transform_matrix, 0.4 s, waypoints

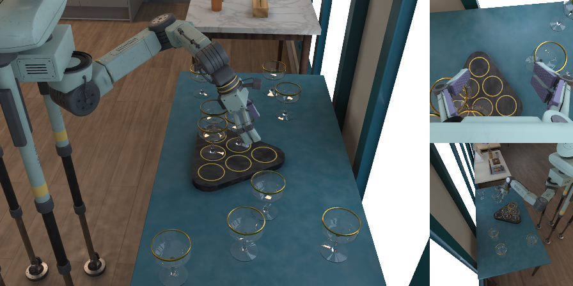R 748 -127 186, 49 -10 -86, -20 -98 0, 114. Base. Camera 575 -1188 933, 4 80 -60, 100 -5 1
matrix: 0.846 -0.197 0.495 0.748 -0.170 -0.980 -0.100 -0.127 0.505 0.001 -0.863 0.186; gripper: 0.114
base: 0.000 0.000 0.000

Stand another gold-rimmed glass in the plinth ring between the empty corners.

matrix: 0.674 -0.620 0.402 0.772 -0.532 -0.785 -0.318 -0.275 0.513 0.001 -0.859 0.157
